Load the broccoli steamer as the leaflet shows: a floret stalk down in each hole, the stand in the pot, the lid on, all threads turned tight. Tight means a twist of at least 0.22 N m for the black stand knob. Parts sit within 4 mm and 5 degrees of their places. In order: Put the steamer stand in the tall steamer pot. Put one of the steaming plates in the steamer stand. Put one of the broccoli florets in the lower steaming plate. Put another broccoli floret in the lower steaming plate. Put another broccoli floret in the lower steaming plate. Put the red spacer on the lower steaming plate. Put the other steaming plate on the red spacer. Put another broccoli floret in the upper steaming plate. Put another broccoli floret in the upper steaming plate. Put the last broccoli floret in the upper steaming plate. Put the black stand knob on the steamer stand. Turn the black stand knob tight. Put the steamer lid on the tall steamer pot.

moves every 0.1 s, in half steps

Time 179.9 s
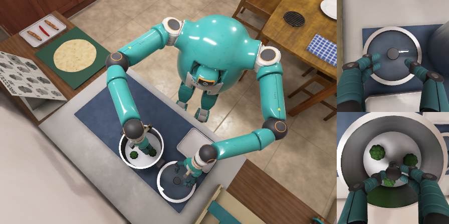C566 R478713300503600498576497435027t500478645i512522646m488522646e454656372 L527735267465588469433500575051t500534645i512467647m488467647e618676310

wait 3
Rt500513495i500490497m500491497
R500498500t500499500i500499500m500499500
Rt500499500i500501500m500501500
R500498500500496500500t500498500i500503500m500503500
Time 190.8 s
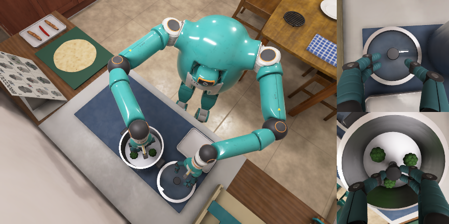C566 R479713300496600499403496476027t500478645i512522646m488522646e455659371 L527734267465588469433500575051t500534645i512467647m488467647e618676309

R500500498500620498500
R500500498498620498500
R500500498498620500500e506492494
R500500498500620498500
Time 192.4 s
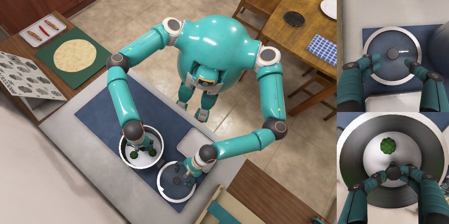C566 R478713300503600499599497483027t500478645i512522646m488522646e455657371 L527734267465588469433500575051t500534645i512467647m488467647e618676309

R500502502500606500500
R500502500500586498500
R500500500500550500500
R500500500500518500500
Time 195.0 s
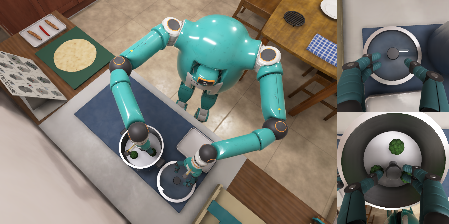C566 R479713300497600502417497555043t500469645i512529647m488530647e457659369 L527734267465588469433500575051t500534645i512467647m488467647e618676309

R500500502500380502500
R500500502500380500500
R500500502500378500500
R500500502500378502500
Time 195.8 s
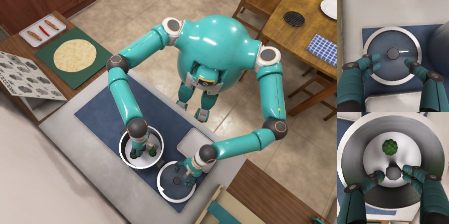C566 R478713300499600497464497407043t500470645i512529647m488529647e454660372 L527734267465588469433500575051t500534645i512467647m488467647e618676309

R498500500500392500500t500505500i500495500m500495500
R498500500500412502500i500495500m500495500
R500500500500448502500t500505500i500495500m500495500
R500500500500482500500t500505500i500495500m500495500
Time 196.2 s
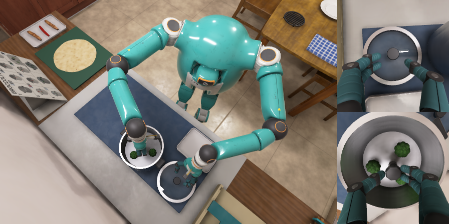C566 R478713300500600497516497401032t500475645i512524647m488524647e454661372 L527734267465588469433500575051t500534645i512467647m488467647e618676309

Ri500495500m500495500
R500500500500506500500t500504499i500497499m500497499
R500502500500532500500t500513495i500490496m500490496
R502502500500564500500t500522491i500483494m500483494
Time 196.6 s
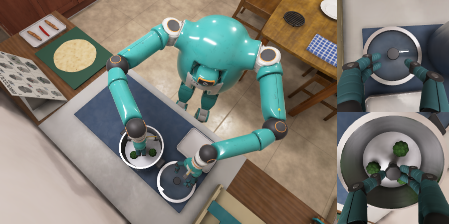C566 R478713300500600497500497400028t500477645i512522646m488522646e454661372 L527735267465588469433500575051t500534645i512467647m488467647e618676309

R502500500500590500500t500524489i500482493m500481493e502490498
R502500500500604498500t500524490i500481494
R502500500498610498500
R502500498500614500500
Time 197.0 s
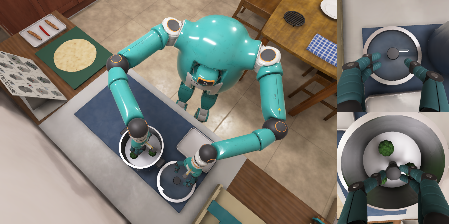C566 R479713300498600497430496429027t500478645i512522646m488522646e454659372 L527735267465588469433500575051t500534645i512467647m488467647e618676309

R502500498500612498500
R502500498500612498500
R502500498500612498500 L498500500
R500500498500612500500
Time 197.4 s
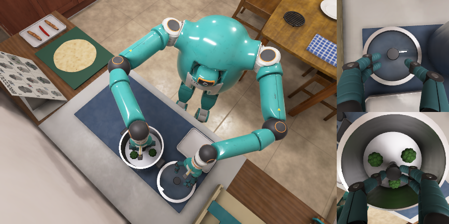C566 R479713300497600500400497504027t500478645i512522646m488522646e456659370 L526734267465588469433500575051t500534645i512467647m488467647e618676309

R500500498500614500500
R500502498500612498500
R500504498498612498500
R500506498498612498500
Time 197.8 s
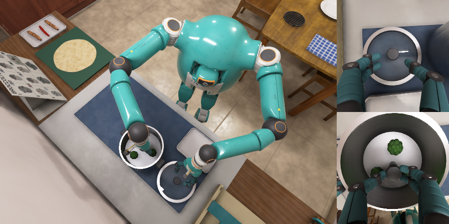C566 R479713299498600502436497576027t500478645i512522646m488522646e457659369 L526734267465588469433500575051t500534645i512467647m488467647e617676309

R498508498500614498500
R498510498500614498500
R498512500500612500500
R498512500500612498500e498498504 L500502498
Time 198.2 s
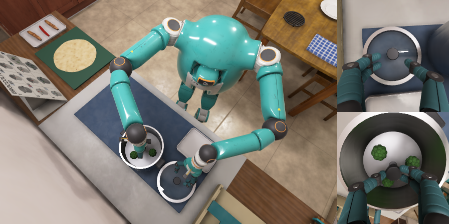C566 R478714299500600503514497599027t500478645i512522646m488522646e458659369 L526734267465588469433500575051t500534645i512467647m488467647e617676309

R498512500500612498500 L496508496
R498512500500612498500 L492516493
R498512500500612500500 L487532491
R498512500500612500500 L483536487
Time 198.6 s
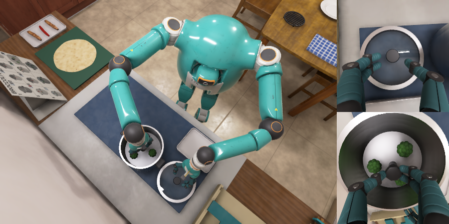C566 R478714299503600502582497557027t500478645i512522646m488522646e457658370 L524739266465589469433500575051t500534645i512467647m488467647e615678310

R498512502500612500500 L483534487
R500512502498612498500 L489528489
R500512502500600500500 L491520491
R500512500500584500500 L494512494
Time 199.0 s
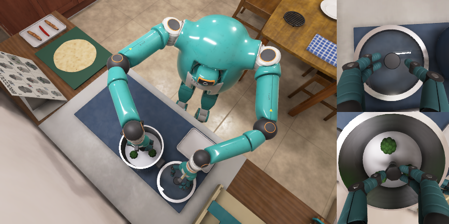C566 R478714300503600499599497485027t500478645i512521646m488522646e455657371 L522745264465588469433500575051t500534645i512467647m488467647e611681311

R500512500500550500500
L500502498
hold
hold
R496508502
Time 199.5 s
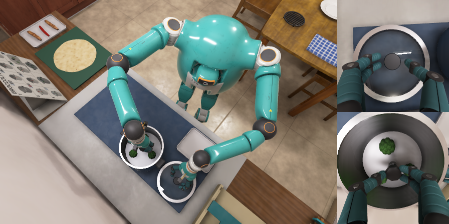C566 R478714299503600498596496472027t500478645i512521646m488522646e455657372 L522745264465588469433500575051t500534645i512467647m488467647e610682311

R496506502502500500500
R496500502502498500500
R498496502500496500500
R498492502
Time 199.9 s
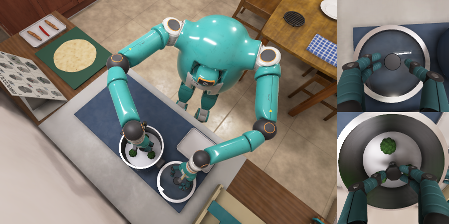C566 R478714300504600499596496474027t500478645i512522646m488522646e455657372 L522745264465588469433500575051t500534645i512467647m488467647e610682311

R498490500500502500500
R500490500500508500500
R502492500500510500500
R502496500
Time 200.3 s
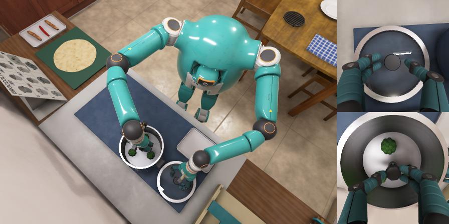C566 R478713300504600500595496470027t500478645i512522647m488522646e455657372 L522745264465588469433500575051t500534645i512467647m488467647e610682311

R500500500500504500500
R500500500
R500500500
hold
L500502500
hold
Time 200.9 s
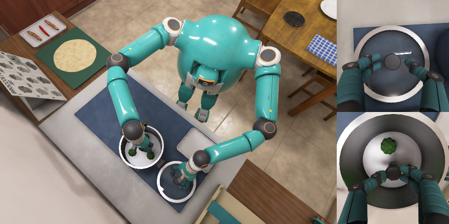C566 R478713300504600499595496468027t500478645i512522646m488522646e455657372 L522745264465588469433500575051t500534645i512467647m488467647e610682311

hold
Rt500517493i500486495m500486495
Rt500506498i500495499m500495499
Rt500499500i500501500m500501500
Rt500498500i500502500m500502500
Rt500497500i500503500m500503500
Rt500497500i500504500m500504500
Rt500493500i500508500m500507500
Ri500506500
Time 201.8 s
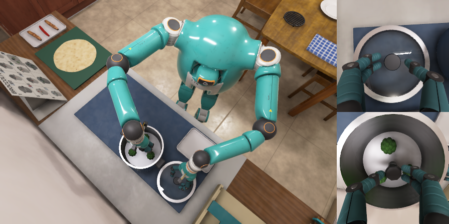C566 R478713300504600499595496468038t500472645i512527647m488527647e455657372 L522745264465588469433500575051t500534645i512467647m488467647e610682311

hold
hold
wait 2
Lt500496500i500504500m500504500
Lt500495500i500505500m500505500
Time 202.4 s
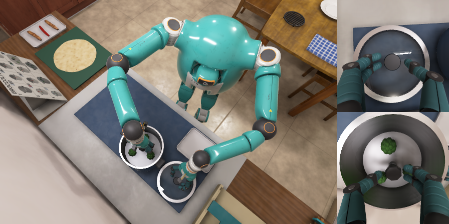C566 R478713300504600499595496468046t500468645i512531647m488531647e455657372 L522745264465588469433500575047t500533645i512468647m488468647e610682311

Li500505500m500505500
Lt500495500i500505500m500505500
Lt500495500i500505500m500505500
Lt500495500i500505500m500505500
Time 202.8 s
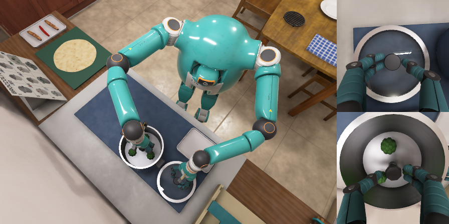C566 R478713300504600499595496468046t500468645i512531647m488531647e455657372 L522745264465588469433500575035t500527645i512474647m488474647e610682311

Lt500495500i500505500m500505500
Lt500495500i500505500m500505500
Lt500501500i500505500m500505500
Lt500497499i500502499m500502499
Lt500490497i500506498m500506498
Lt500483495i500510497m500510497
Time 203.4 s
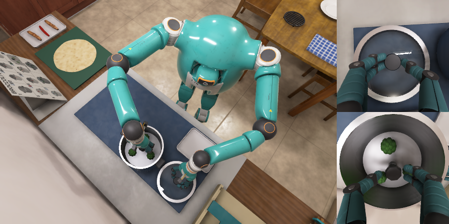C566 R478713300504600499595496468046t500468645i512531647m488531647e455657372 L522745264465588469433500575030t500526646i512478647m488478647e610682311

Lt500482494i500511496m500512496
Li500512496m500513496
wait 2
R500480500 L500486500
R500454502498500502500 L502470500
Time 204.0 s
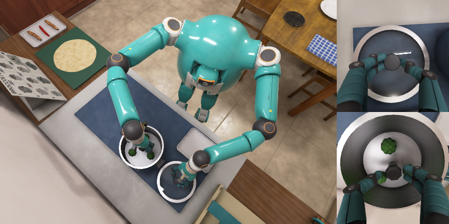C566 R478712300504600500595496468046t500468645i512531647m488531647e455657372 L522745264465589469433500575027t500523645i512479646m488478647e610682311

R497426512494498502500 L502440498
R490416527492494503500 L506414496500502500500
R478424553484488505500 L513396491500504500500
R466444580473482508500 L517388489500506500500
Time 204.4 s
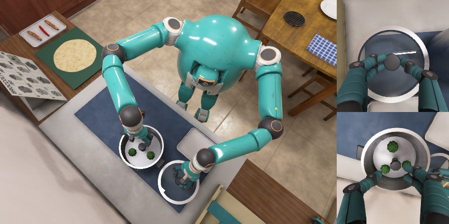C566 R476696305501600492596497473046t500468645i512531647m488531647e449648380 L523728262465588469434500575027t500523645i512479646m488478647e613673310

R457470599469478514500 L515384491500506500500
R454488607469478516500 L506382496500506502500
R456500609469478516500e446488660 L500388502500506500500
R454502611469476518500e463484678 L489398509500506500500
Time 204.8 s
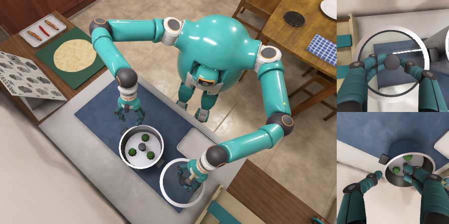C566 R466692327493594467599503488046t500468645i512531647m488531647e434645411 L525704261463588471438500578027t500523645i512479646m488478647e614661309

R454504611469478518500 L463428533500506500500
R454504609471478516500 L438458554500506500500
R461502589475482514500 L419480568500504500500
R473500564481488511500 L412490574500504500500
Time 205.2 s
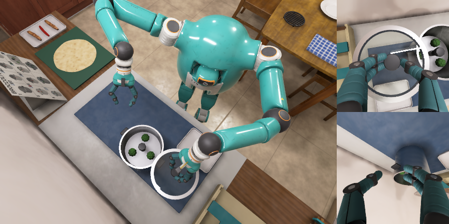C566 R456692348489583446599514502046t500468645i512531647m488531647e436641449 L513693271462588472441500581027t500523645i512479646m488478647e605655311

R486502533492494505500 L410494576500506500500
R493502512 L410494576500506502500
L410494576500504502500
L412492576500504502500
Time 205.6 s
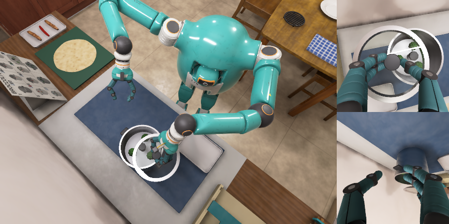C566 R454692352489581442598517504046t500468645i512531647m488531647e439640458 L494692288460588474444499583027t500523645i512479646m488478647e590653316

L419494570500506500500
L431500559
L457508537
L483514515500502502500
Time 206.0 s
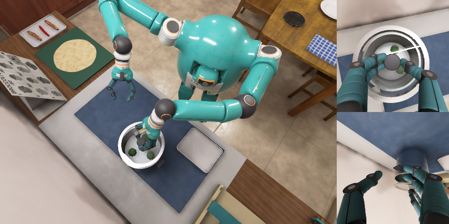C566 R454692353489581443599517504046t500468645i512531647m488531647e439640458 L479692300460588475446500584027t500523645i512479646m488478647e576652324

L498514502
L500510500
hold
L500500502
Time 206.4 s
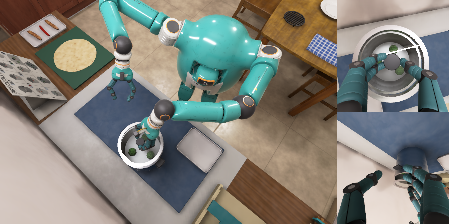C566 R454692352489581443599517504046t500468645i512531647m488531647e439640457 L479695300459588475447499585027t500523645i512479646m488478647e576654324

hold
hold
L502502498
L500508498
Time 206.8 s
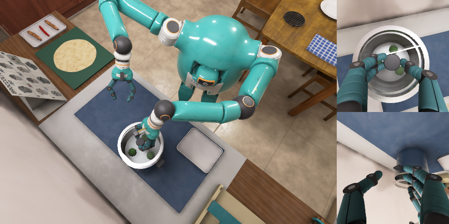C566 R454692353489581443599517504046t500468645i512531647m488531647e439640458 L479695300459588475447499585027t500523645i512479646m488478647e576654323

L500514498
L502520498
L502520498
L502518498
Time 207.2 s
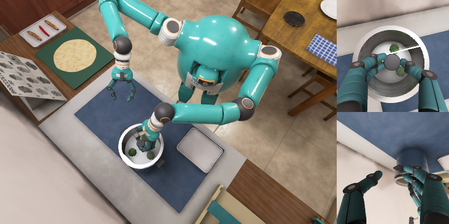C566 R454692353489581443599517504046t500468645i512531647m488531647e439640457 L479699300459588475447499585027t500523645i512479646m488478647e577656323

L500516500
L500516500
L500510500
L502506500
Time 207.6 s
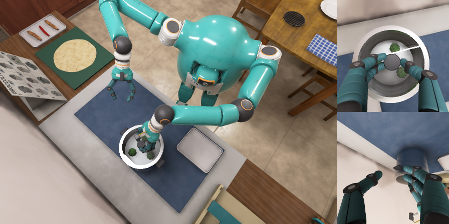C566 R454692353489581443599517504046t500468645i512531647m488531647e439640457 L479703300459588475447499585027t500523645i512479646m488478646e577658322

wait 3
L500500500t500488496i500509498m500510497
Lt500496499i500503499m500504499
Lt500501500i500499500m500499500
Lt500502500i500498500m500498500
Lt500503500i500497500m500497500
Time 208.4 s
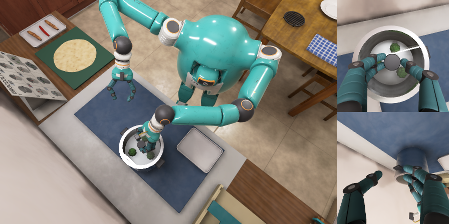C566 R454692353489581443599517504046t500468645i512531647m488531647e439640457 L479703300459588475447499585032t500526646i512477646m488476647e577658322

L500496500t500504500i500496500m500496500
L508482505t500509500i500489500m500491500
L517464511t500507500i500491500
L536448523i500494500
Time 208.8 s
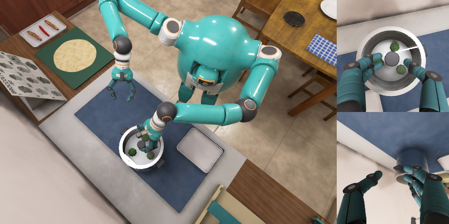C566 R454692353489581443599517504046t500468645i512531647m488531647e439640457 L481698301459588475447499585048t500533646i512468647m488468647e579656321

L556442534
L575454544
L587472551
L592482553
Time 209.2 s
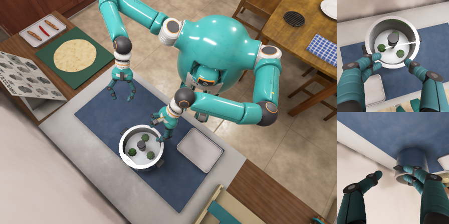C566 R454692353489581443599517504046t500468645i512531647m488531647e439640458 L498689311458587475447499585050t500534646i512467647m488467647e593650316

L586484553
L567490541
L546494527
L523498514
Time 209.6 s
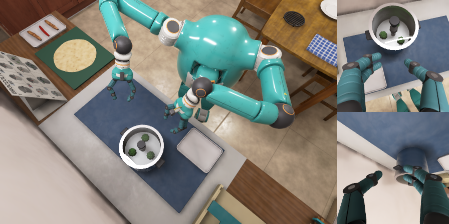C566 R454692353489581443599517504046t500468645i512531647m488531647e439640458 L511687319459588475447499585050t500534646i512467647m488467647e606647313

L508498505
hold
hold
hold
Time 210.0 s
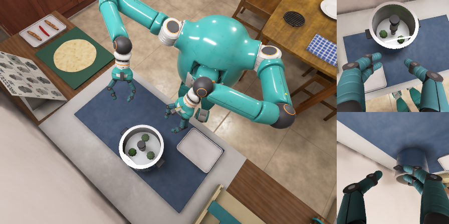C566 R454692353489581443599517504046t500468645i512531647m488531647e439640457 L512687319459588475447499585050t500534646i512467647m488467647e607647312

hold
hold
hold
hold
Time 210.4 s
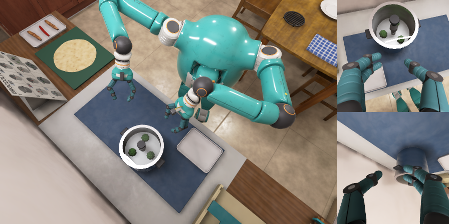C566 R454692353489581443599517504046t500468645i512531647m488531647e439640457 L511687319459588476447499585050t500534646i512467647m488467647e606647312

done
